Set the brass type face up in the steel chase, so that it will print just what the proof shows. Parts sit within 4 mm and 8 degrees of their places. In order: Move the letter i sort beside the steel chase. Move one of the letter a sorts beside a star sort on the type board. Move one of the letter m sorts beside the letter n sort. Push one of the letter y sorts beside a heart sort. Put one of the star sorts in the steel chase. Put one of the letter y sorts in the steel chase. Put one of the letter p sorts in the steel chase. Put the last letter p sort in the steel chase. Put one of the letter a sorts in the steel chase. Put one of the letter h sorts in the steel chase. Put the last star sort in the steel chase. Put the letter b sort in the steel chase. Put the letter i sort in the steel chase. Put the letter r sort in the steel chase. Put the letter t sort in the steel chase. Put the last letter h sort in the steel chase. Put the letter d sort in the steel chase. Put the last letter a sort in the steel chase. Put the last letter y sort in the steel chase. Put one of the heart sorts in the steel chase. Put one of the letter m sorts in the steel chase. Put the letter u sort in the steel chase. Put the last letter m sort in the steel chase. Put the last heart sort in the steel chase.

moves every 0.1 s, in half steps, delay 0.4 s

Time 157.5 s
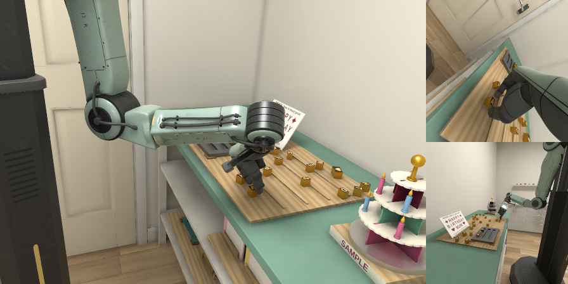C523 R527604430536591519460497592014t520533649i520580651m508552589r487549580e442559421

Rt500503499i500495499
Rt501507498i501492497m500500498r500500497
Rt501510497i501488496m500500496
Rt501511497r500500496
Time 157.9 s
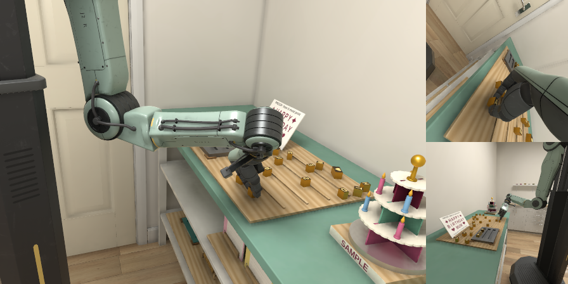C523 R527606430536591519460497592008t520536649i521575651m508552589r487549580e442559421

R500498500t501512497i502489497m500500496r500500497
R499488502m500500496r500500497
R500476504500502500500m500500496r500500497
R499462517499508502500m500500496r500500497
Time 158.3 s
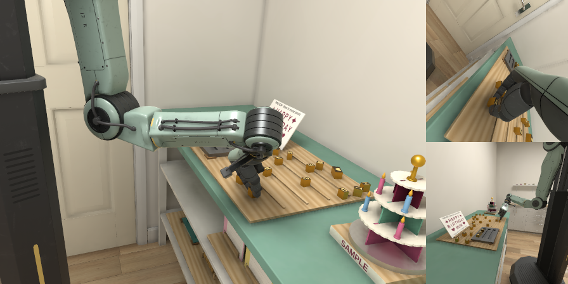C523 R527606430536591519460497592007t520537649i521573650m508552586r487549577e442559421

R498452534497518501500m500500496r500501497
R499458561496534500500
R497470584493546501500m500500497r500501497
R496480588495546502500
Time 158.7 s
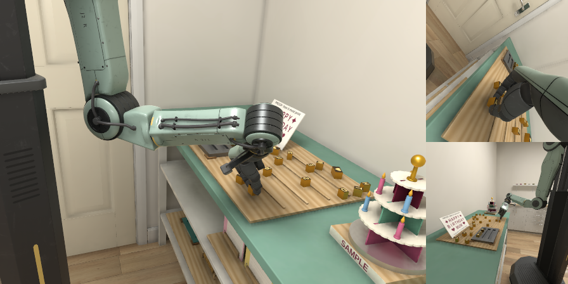C523 R527602431536591518462497592006t520537649i521573650m508552582r487549573e441559422

R498488582497544501500m500501498r500501497
R501496577499542502500
R500498574501540503500
R500498574501538503500
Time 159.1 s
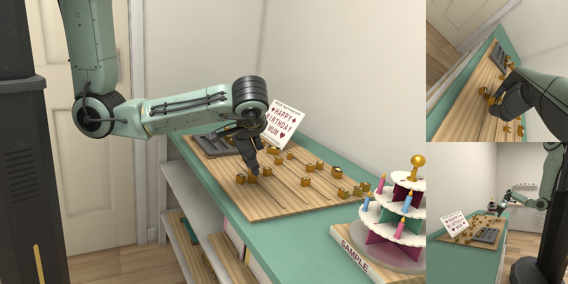C523 R526594445538593503488502599006t520537649i521573650m509552578r487550570e429559425

R499498576504538502500
R497498575506538501500
R495498570507538499500
R494498567506538496500
